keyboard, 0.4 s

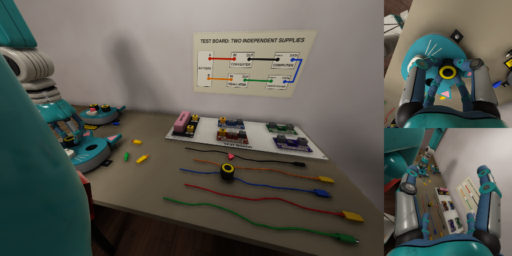R 230 -144 -21, -68 18 71, 74 11 67, 126, tips 0 -73 123, 72 0 123, 0 72 123, -72 0 123. L -382 243 332, 0 100 1, -95 -1 32, 31, tips 0 23 123, 23 0 123, 0 -21 123, -21 0 123. Base. Head 46 31. Camera 309, 0 52 85, 100 0 0

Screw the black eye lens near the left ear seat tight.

L> a1 f1 e44 x16 thumb 0 -2 -1 index -3 0 -2 middle 0 2 -1 ring 2 0 -1
